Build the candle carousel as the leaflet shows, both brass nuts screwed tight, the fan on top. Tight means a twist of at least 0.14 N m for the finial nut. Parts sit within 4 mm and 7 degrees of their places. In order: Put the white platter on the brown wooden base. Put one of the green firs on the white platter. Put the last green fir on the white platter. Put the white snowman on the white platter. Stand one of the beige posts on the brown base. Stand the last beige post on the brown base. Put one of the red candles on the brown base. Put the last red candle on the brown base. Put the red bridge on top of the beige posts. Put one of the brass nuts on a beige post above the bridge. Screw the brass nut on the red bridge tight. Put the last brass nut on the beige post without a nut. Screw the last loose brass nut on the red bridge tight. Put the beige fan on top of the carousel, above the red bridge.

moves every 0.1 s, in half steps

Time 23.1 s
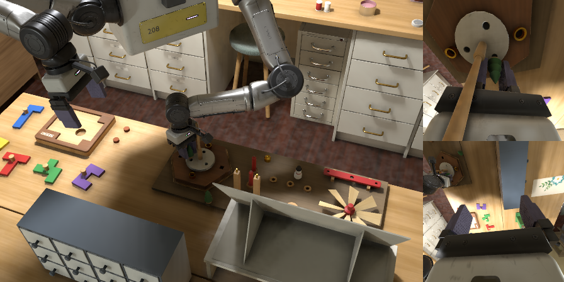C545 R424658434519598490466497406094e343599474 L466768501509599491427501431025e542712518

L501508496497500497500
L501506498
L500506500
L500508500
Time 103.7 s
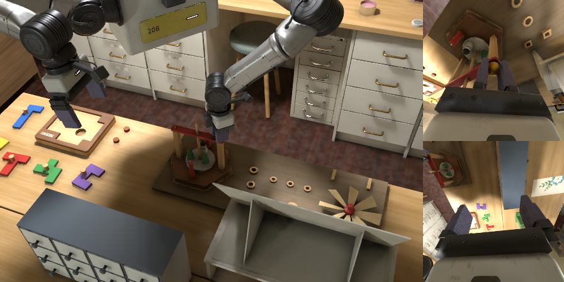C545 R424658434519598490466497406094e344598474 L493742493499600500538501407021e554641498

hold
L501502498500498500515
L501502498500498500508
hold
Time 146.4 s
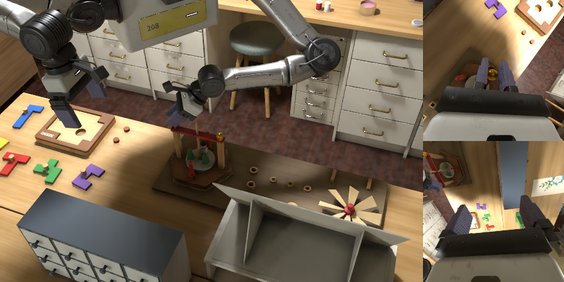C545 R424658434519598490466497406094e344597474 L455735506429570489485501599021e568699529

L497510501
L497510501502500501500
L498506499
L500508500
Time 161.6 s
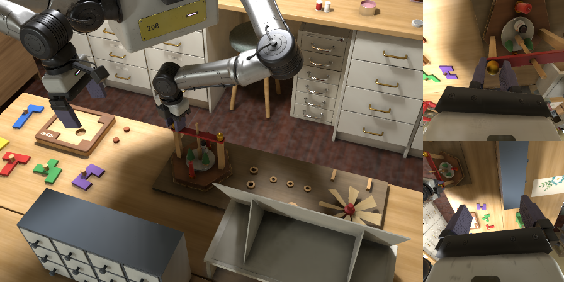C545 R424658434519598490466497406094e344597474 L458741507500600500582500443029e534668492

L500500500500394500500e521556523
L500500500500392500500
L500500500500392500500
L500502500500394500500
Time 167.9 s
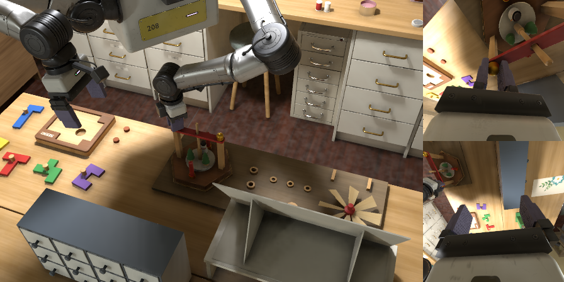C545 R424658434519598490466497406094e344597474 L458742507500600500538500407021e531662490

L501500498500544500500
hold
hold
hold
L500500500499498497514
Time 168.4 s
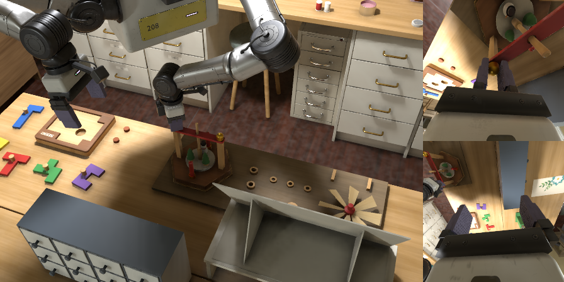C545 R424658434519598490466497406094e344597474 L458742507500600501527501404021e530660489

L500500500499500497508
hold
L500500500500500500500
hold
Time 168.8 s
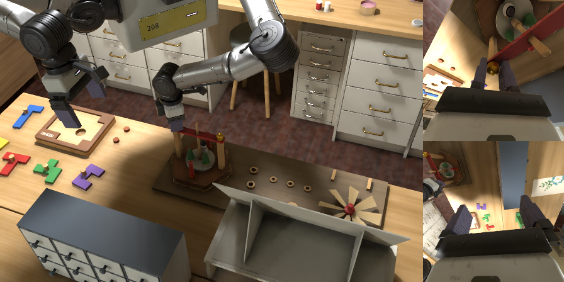C545 R424658434519598490466497406094e344597474 L458742507501600500527500404030e529660489

hold
L500500500500476500500
L500500500500436500500
L500500500500404500500
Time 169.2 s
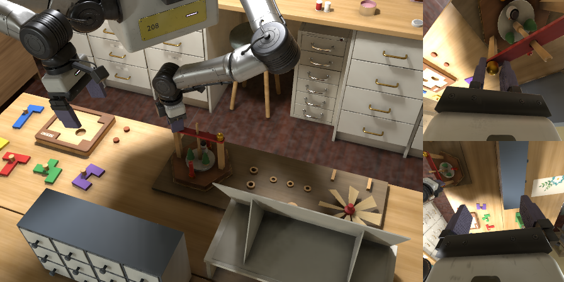C545 R424658434519598490466497406094e344597474 L458742507500600500547500412029e531662490

L500500500500394500500e527554519
L500500500500394500500
L500500500500394500500
L500500500500392500500
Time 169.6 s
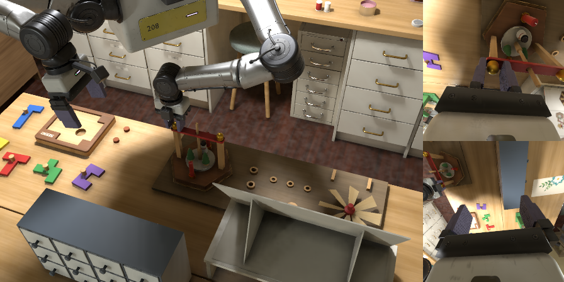C545 R424658434519598490466497406094e344597474 L458742507500600501595500469029e536673494

L500500500500392500500
L500500500498394499500
L499500502500394500500
L499502502500394500500
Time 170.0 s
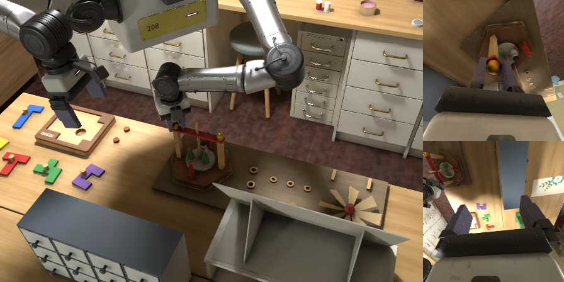C545 R424658434519598490466497406094e344597474 L458742507500600500593500537029e539684499

L500502500500394500500e508560535
L500500500500394500500
L500500500500394500500
L500500500500392500500
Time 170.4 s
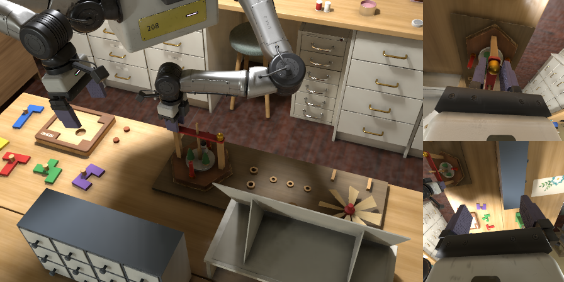C545 R424658434519598490466497406094e344597474 L458742507499600501532500595029e540696506

L500500500498392499500
L500500500500394500500e495536526
L500502500500394500500e496514509
L500500500500394500500e497504503
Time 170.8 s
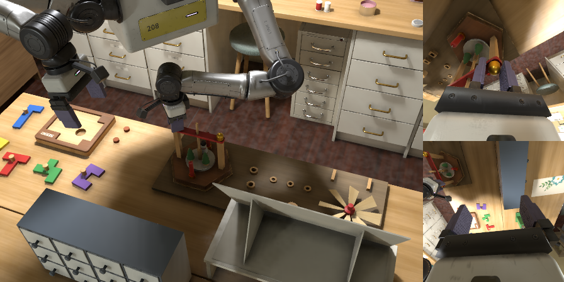C545 R424658434519598490466497406094e344597474 L458742507499600500455500589029e540703512

L500500500500394500500e498500499
L500500500500394500500e499496497
L500500500501392498500e499498497
L500500500500394500500e497502501
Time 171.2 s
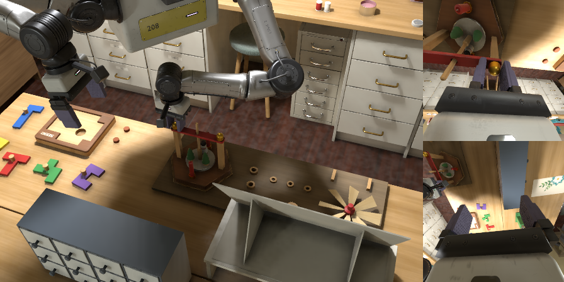C545 R424658434519598490466497406094e344597474 L458742507500600500405500532029e540703512

L500500500500394500500e500500500
L500500500500394500500e500496496
L500500500500392500500e499496497
L500500500500392500500e499506504
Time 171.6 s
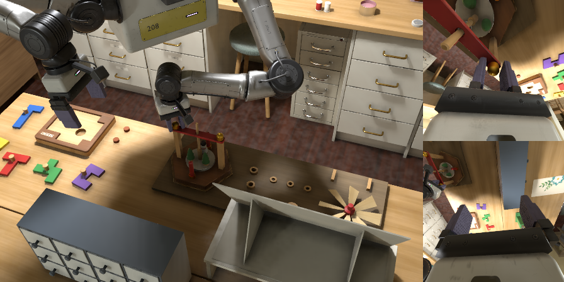C545 R424658434519598490466497406094e344597474 L458742507500600499406500466029e540703511

L500500500500394500500
L500500500500416500500
L499500502500458500500
L500500500500488500500
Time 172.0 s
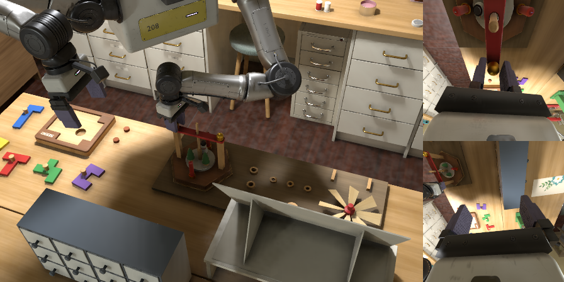C545 R424658434519598490466497406094e344597474 L458742507500600500448500415029e539709516

hold
hold
L500500500500502500486
hold
hold
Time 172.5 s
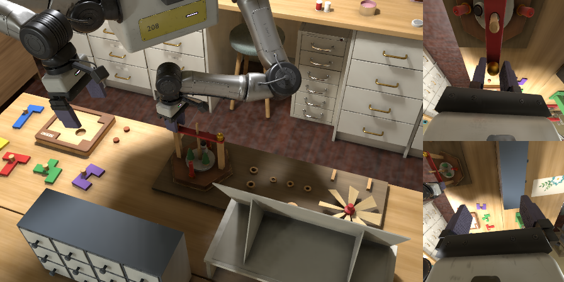C545 R424658434519598490466497406094e344597474 L458742507500600500448500414029e539709516

hold
hold
hold
L500500500500522500500
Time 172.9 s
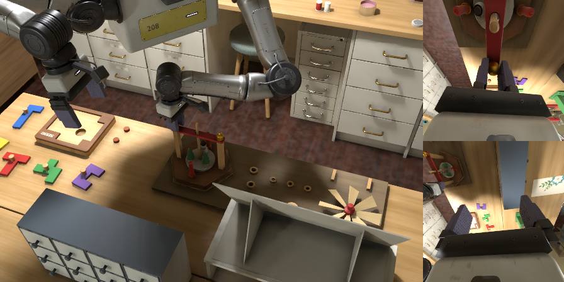C545 R424658434519598490466497406094e344597474 L458742507500600500448500415022e539709516

L500500500500564500491e508462469
L500500500500596500500
L501500498500606500500
L500500500500606500500
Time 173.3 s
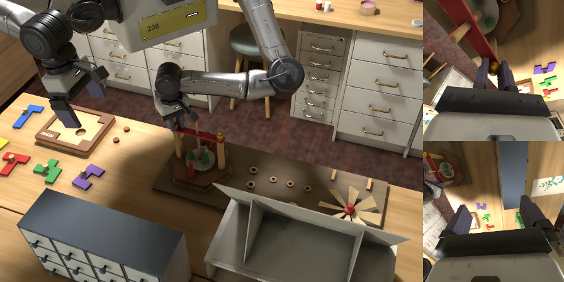C545 R424658434519598490466497406094e344597474 L458742507500600500409500458021e540699508

L500500500500608500500
L500500500500608500500
L500500500500606500500e494440466
L502500501500606500500
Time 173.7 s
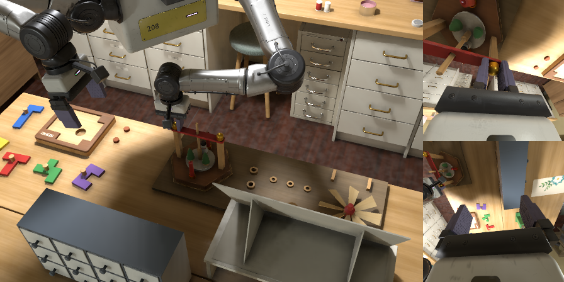C545 R424658434519598490466497406094e344597474 L458742507499600500406499534021e540688501

L500500500498606499500
L502500501498606499500
L501500498499608497500
L501500498501608498500
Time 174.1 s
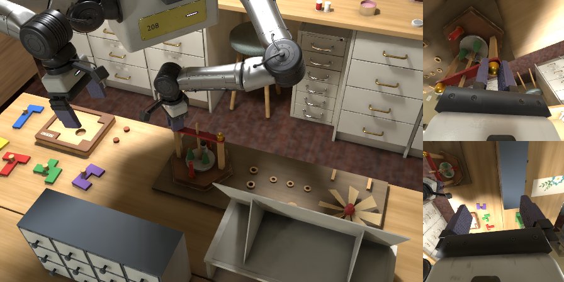C545 R424658434519598490466497406094e344597474 L458742507499600500457500590021e537677495

L501500498500606500500e479442475
L502500501500606500500
L500500500498608499500
L500500500498608499500
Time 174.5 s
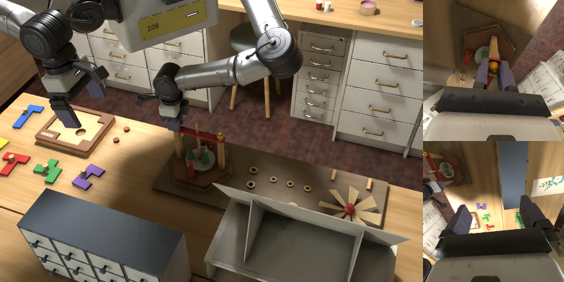C545 R424658434519598490466497406094e344597474 L458742507500600500533500594021e533665491

L501500498500606500500e486476492
L501500498500606500500e497488497
L500500500500608500500e502504501
L500500500500608500500e504506501
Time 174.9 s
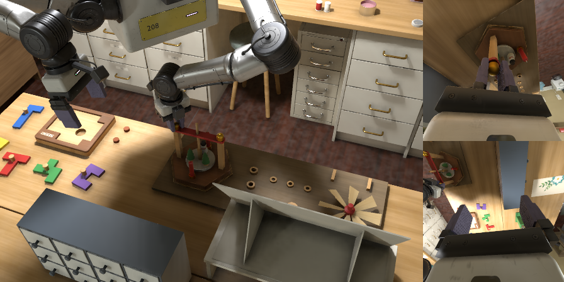C545 R424658434519598490466497406094e344597474 L458742507500600500590500543021e531662490

L500500500500606500500e502502501
L500500500500606500500e496496499
L500500500500608500500e496496499
L502500501500608500500e502502501
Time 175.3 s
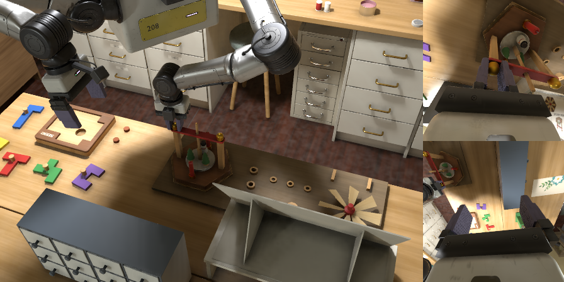C545 R424658434519598490466497406094e344597474 L458742507500600500595500467021e531662490

L500500500501608498500e498500499
L500500500499608497500e497508501
L500500500498606499500
L503500499500584500500
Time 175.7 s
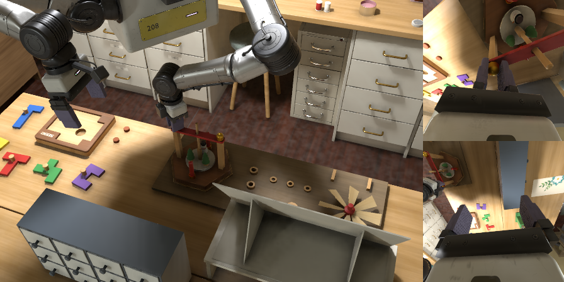C545 R424658434519598490466497406094e344597474 L458742507500600500544500410021e530662490

L501500498500542500500
hold
hold
hold
L500500500498500499514
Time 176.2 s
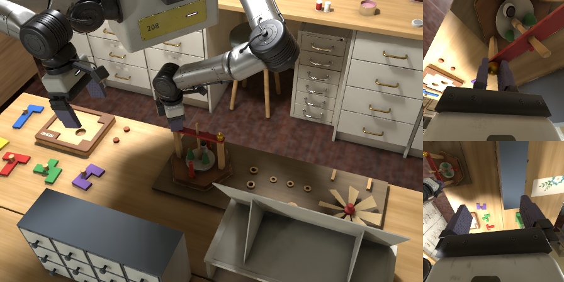C545 R424658434519598490466497406094e344597474 L458742507500600501527500404021e529659489

L500500500498500499508
hold
hold
hold
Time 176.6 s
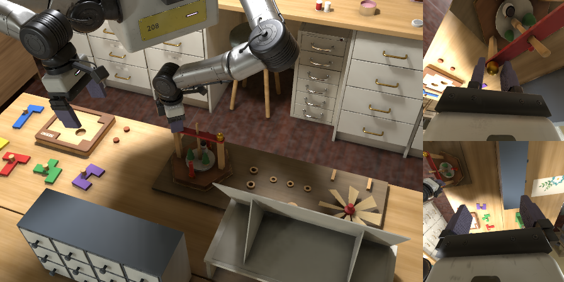C545 R424658434519598490466497406094e344597474 L458742507500600500527500404032e529659489

hold
L500500500500478500500
L500500500500436500500
L500500500500404500500
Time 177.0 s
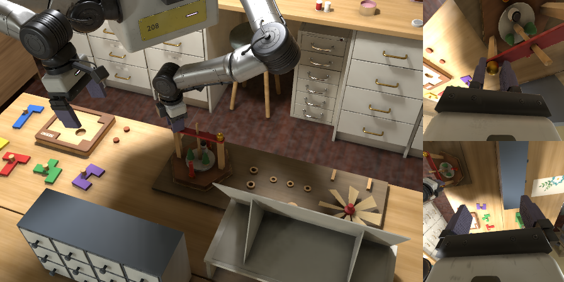C545 R424658434519598490466497406094e344597474 L458742507500600500554500416029e530662490

L500500500500394500500
L500500500500394500500
L500500500500394500500
L500500500500394500500e522560526
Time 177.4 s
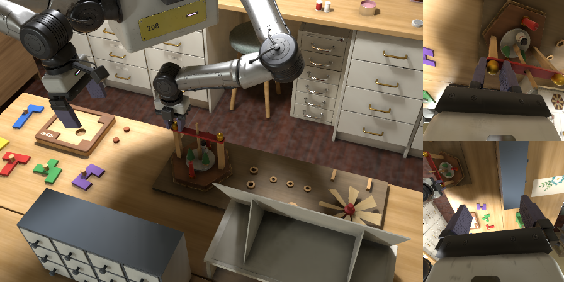C545 R424658434519598490466497406094e344597474 L458742507500600500595500469029e535672493

L500500500500392500500
L500502500500392500500
L498502499500394500500
L500502500500394500500
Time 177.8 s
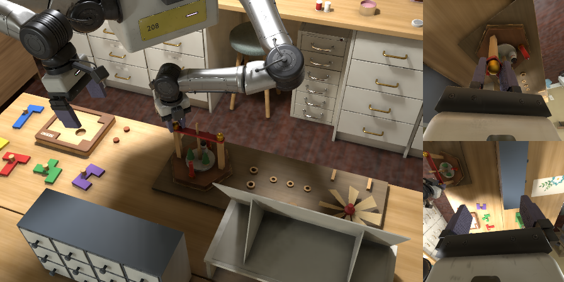C545 R424658434519598490466497406094e344597474 L458742507500600501585500553029e539684499

L499500502500394500500
L500500500498394499500
L500500500498394499500
L500500500500392500500
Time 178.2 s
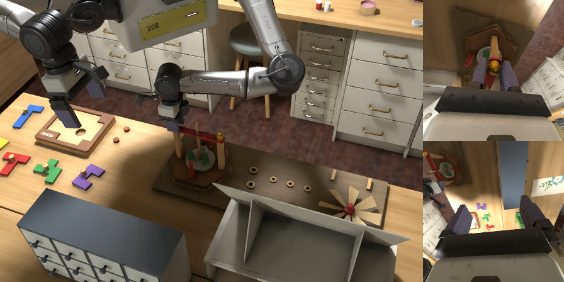C545 R424658434519598490466497406094e344597474 L458742507500600500523500597029e540695505

L500500500500392500500
L500500500500394500500
L500502500498394499500e496534526
L500502500498394499500e497510507
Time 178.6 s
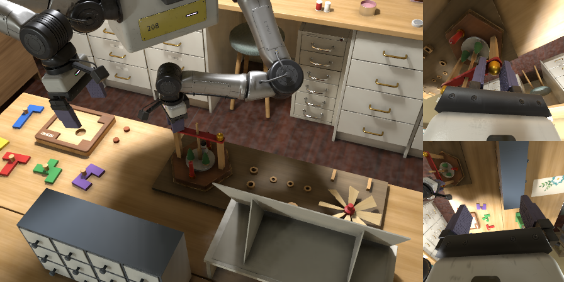C545 R424658434519598490466497406094e344597474 L458742507500600500457500590029e540705513

L498500499500394500500e498500499
L500498500500394500500e500494494
L499500502500392500500e500494496
L500500500500392500500e500494496
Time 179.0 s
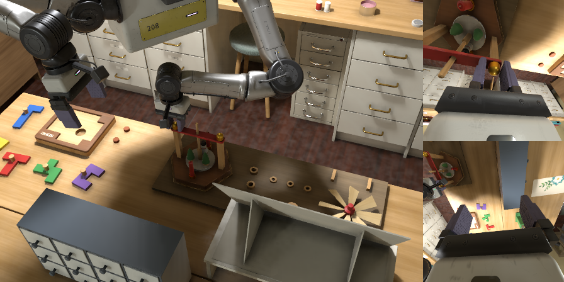C545 R424658434519598490466497406094e344597474 L458742507500600500406500534029e540704512

L500500500500394500500e500496496
L500500500500394500500e501498498
L500500500500392500500e499502502
L500500500500392500500e500500500
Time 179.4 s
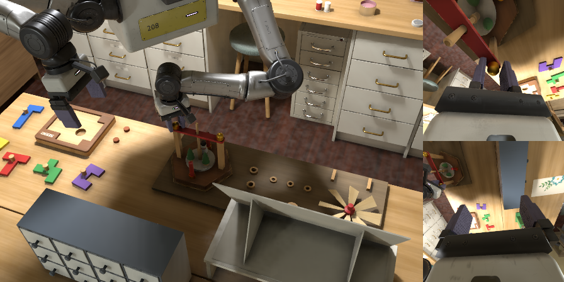C545 R424658434519598490466497406094e344597474 L458742507500600500414500449029e540704512

L500500500500394500500
L500500500500418500500e494528521
L499502502500458500500
L501500498500488500500
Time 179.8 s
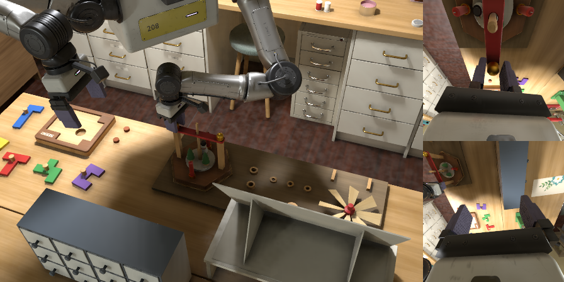C545 R424658434519598490466497406094e344597474 L458742507500600499447500415029e539707515

hold
hold
L500500500500500500485
hold
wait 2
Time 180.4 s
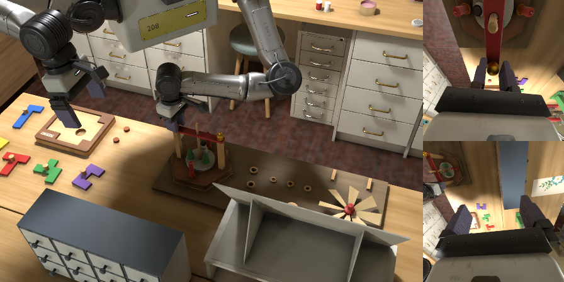C545 R424658434519598490466497406094e344597474 L458742507500600500447500415023e539708515

hold
hold
L500500500500524500500
L500500500500566500492
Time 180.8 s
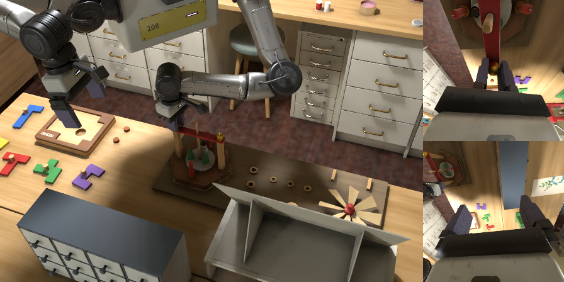C545 R424658434519598490466497406094e344597474 L458742507500600500437500422021e539707514

L500500500500596500500
L500500500500606500500
L500500500500606500500
L500500500500606500500e500440461
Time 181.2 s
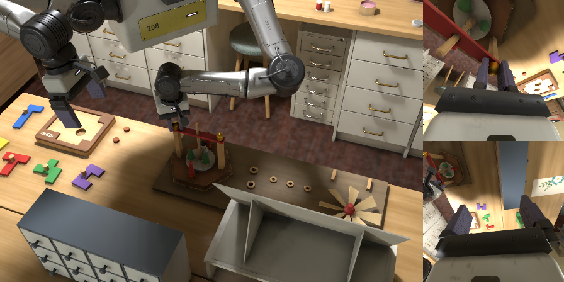C545 R424658434519598490466497406094e344597474 L458742507500600500401499487021e540696506

L500500500500606500500
L500500500500608500500
L502500501500606500500
L502500501498606499500
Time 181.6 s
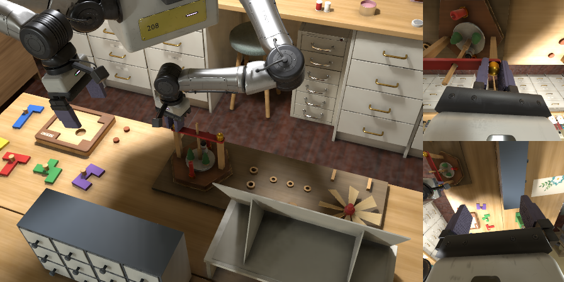C545 R424658434519598490466497406094e344597474 L458742507499600500415499553021e539684499

L502500501498608499500
L501500498499608497500e481444471
L501500498501606498500
L501500498500606500500
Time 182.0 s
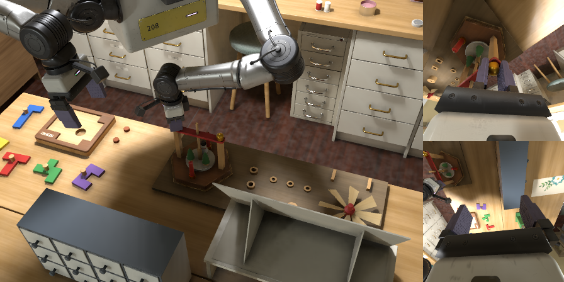C545 R424658434519598490466497406094e344597474 L458742507500600501486499599021e536673494

L500500500500608500500e479442477
L500500500498608499500
L503500499500606500500
L503500499500606500500e493484495
